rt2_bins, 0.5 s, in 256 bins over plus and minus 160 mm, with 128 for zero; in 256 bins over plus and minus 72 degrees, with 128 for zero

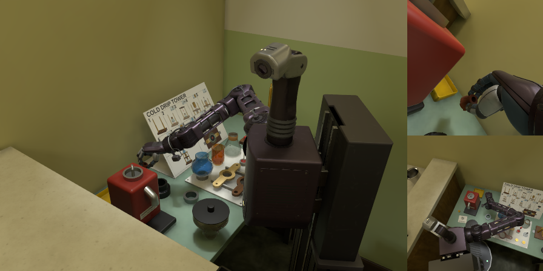R 480 -316 136, 41 -1 -91, 91 -3 41, 13, tips 12 24 104, 21 49 105, 5 51 105, -8 36 47, -18 35 43. Base. Camera 163 697 860, 8 -86 -50, -100 -9 0

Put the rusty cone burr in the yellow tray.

0 159 131 137 127 144 167 255 128 128 128 128 128 128 128 128 128 128 128 128 128 128 128 128 128 128
